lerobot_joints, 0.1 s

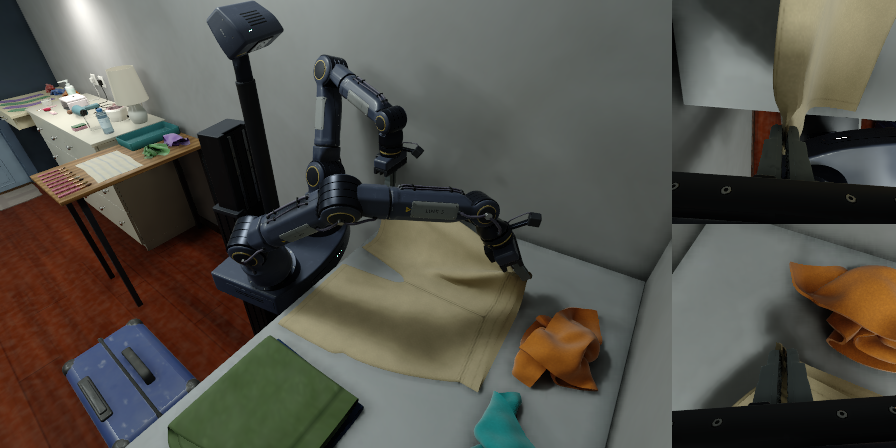R joints -17 61 13 51 -42 46 21, 727 25 950, 55 17 -82, 29 -96 0, 5. L joints -19 -3 2 117 -20 74 16, 312 185 1013, 0 0 -100, -20 -98 0, 4. Torso joints 454. Base. Camera 687 -747 1600, -44 69 -58, 87 49 -8
{"right_j1.pos": -16.9, "right_j2.pos": 60.7, "right_j3.pos": 12.8, "right_j4.pos": 50.7, "right_j5.pos": -42.1, "right_j6.pos": 45.9, "right_j7.pos": 21.3, "right_grip.pos": 5, "left_j1.pos": -18.6, "left_j2.pos": -3.2, "left_j3.pos": 2.4, "left_j4.pos": 117.0, "left_j5.pos": -19.6, "left_j6.pos": 74.4, "left_j7.pos": 16.2, "left_grip.pos": 3, "t1.pos": 453.8, "forward.pos": 0.0, "left.pos": 0.0, "turn_left.pos": 0.0}

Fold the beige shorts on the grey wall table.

{"right_j1.pos": -15.9, "right_j2.pos": 57.6, "right_j3.pos": 12.8, "right_j4.pos": 53.7, "right_j5.pos": -42.1, "right_j6.pos": 44.9, "right_j7.pos": 20.9, "right_grip.pos": 6, "left_j1.pos": -21.7, "left_j2.pos": -2.8, "left_j3.pos": 6.0, "left_j4.pos": 113.4, "left_j5.pos": -17.8, "left_j6.pos": 79.6, "left_j7.pos": 21.1, "left_grip.pos": 0, "t1.pos": 453.9, "forward.pos": 0.1, "left.pos": 0.1, "turn_left.pos": 0.0}
